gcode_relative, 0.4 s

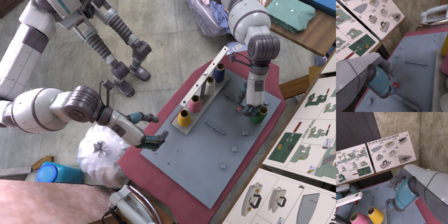R 777 -306 1026, 29 65 -70, 92 -40 1, 39, tips 22 28 153, 34 87 154, 9 87 155. L 934 16 869, -8 -11 -99, -78 63 -1, 26, tips 22 -34 153, 34 -81 154, 9 -81 154. Base. Camera 977 -396 1736, -28 20 -94, 74 67 -8

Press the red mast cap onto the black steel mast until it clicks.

T1 G91 G1 X-0.3 Y-4.1 Z-2.6 A0.8 B-0.1 C-0.5 S39.0
T2 G91 G1 X-0.3 Y0.3 Z-0.2 A0.2 B0.1 C-0.3 S26.6
